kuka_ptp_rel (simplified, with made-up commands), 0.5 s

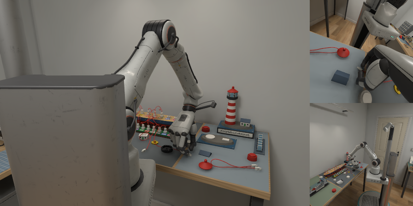R joints 27 41 96 -32 95 162, 426 -239 13, -7 -14 -99, -84 54 -1, 5, tips 24 48 155, 25 86 157, 9 62 105, -14 57 94, -30 55 84. Torso joints 554. Base. Camera -491 -192 534, 95 11 -29, 11 -99 -2

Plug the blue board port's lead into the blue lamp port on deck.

PTP_REL {A1 -0.68, A2 -5.14, A3 7.79, A4 1.34, A5 -6.43, A6 2.19}
GRIP(4.7)
SET_index({index_x 1.1, index_y -0.3, index_z 0.2})
